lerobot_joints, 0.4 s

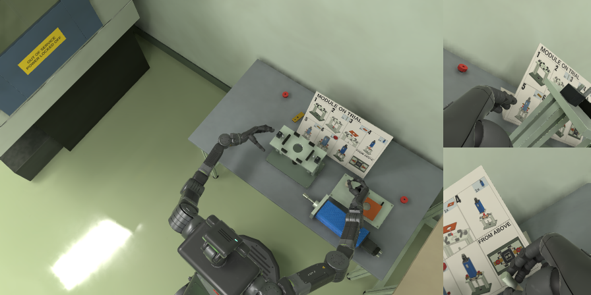R joints 67 25 -107 39 67 18 102, 720 -172 92, 41 83 -38, 90 -44 0, 11, tips 15 29 124, 24 55 126, 6 55 126, -10 40 66, -21 39 60. L joints 24 26 0 66 100 -46 -2, 602 276 135, 29 -92 -25, -96 -29 -6, 96, tips 15 12 123, 21 -106 124, 4 -106 125, -13 -107 122, -28 -104 102. Torso joints 325. Base. Camera -8 -238 2026, 21 32 -92, 68 -73 -10
{"right_j1.pos": 67.5, "right_j2.pos": 24.6, "right_j3.pos": -107.0, "right_j4.pos": 38.8, "right_j5.pos": 67.3, "right_j6.pos": 18.2, "right_j7.pos": 102.0, "right_grip.pos": 12, "right_thumb_x.pos": 14.9, "right_thumb_y.pos": 28.8, "right_thumb_z.pos": 124.5, "right_index_x.pos": 23.9, "right_index_y.pos": 55.1, "right_index_z.pos": 125.6, "right_middle_x.pos": 5.9, "right_middle_y.pos": 55.1, "right_middle_z.pos": 125.6, "right_ring_x.pos": -9.9, "right_ring_y.pos": 40.2, "right_ring_z.pos": 66.5, "right_little_x.pos": -21.4, "right_little_y.pos": 38.9, "right_little_z.pos": 60.0, "left_j1.pos": 23.7, "left_j2.pos": 26.0, "left_j3.pos": -0.2, "left_j4.pos": 65.7, "left_j5.pos": 100.4, "left_j6.pos": -45.8, "left_j7.pos": -2.0, "left_grip.pos": 100, "left_thumb_x.pos": 15.1, "left_thumb_y.pos": 12.0, "left_thumb_z.pos": 123.1, "left_index_x.pos": 21.1, "left_index_y.pos": -105.7, "left_index_z.pos": 124.2, "left_middle_x.pos": 4.0, "left_middle_y.pos": -106.2, "left_middle_z.pos": 125.3, "left_ring_x.pos": -12.5, "left_ring_y.pos": -106.9, "left_ring_z.pos": 121.5, "left_little_x.pos": -28.1, "left_little_y.pos": -104.4, "left_little_z.pos": 102.2, "t1.pos": 325.2, "forward.pos": 0.0, "left.pos": 0.0, "turn_left.pos": 0.0}

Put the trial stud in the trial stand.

{"right_j1.pos": 67.8, "right_j2.pos": 25.3, "right_j3.pos": -106.2, "right_j4.pos": 40.2, "right_j5.pos": 67.6, "right_j6.pos": 17.4, "right_j7.pos": 101.0, "right_grip.pos": 0, "right_thumb_x.pos": 16.0, "right_thumb_y.pos": 46.1, "right_thumb_z.pos": 120.1, "right_index_x.pos": 22.7, "right_index_y.pos": 48.5, "right_index_z.pos": 122.4, "right_middle_x.pos": 6.0, "right_middle_y.pos": 49.4, "right_middle_z.pos": 121.9, "right_ring_x.pos": -9.9, "right_ring_y.pos": 40.2, "right_ring_z.pos": 61.9, "right_little_x.pos": -20.5, "right_little_y.pos": 39.9, "right_little_z.pos": 55.3, "left_j1.pos": 23.6, "left_j2.pos": 26.0, "left_j3.pos": -0.2, "left_j4.pos": 65.7, "left_j5.pos": 100.3, "left_j6.pos": -45.8, "left_j7.pos": -1.9, "left_grip.pos": 100, "left_thumb_x.pos": 15.0, "left_thumb_y.pos": 11.9, "left_thumb_z.pos": 123.1, "left_index_x.pos": 21.1, "left_index_y.pos": -105.6, "left_index_z.pos": 124.2, "left_middle_x.pos": 3.9, "left_middle_y.pos": -106.2, "left_middle_z.pos": 125.3, "left_ring_x.pos": -12.6, "left_ring_y.pos": -106.9, "left_ring_z.pos": 121.5, "left_little_x.pos": -28.2, "left_little_y.pos": -104.4, "left_little_z.pos": 102.2, "t1.pos": 325.2, "forward.pos": 0.0, "left.pos": 0.0, "turn_left.pos": 0.0}
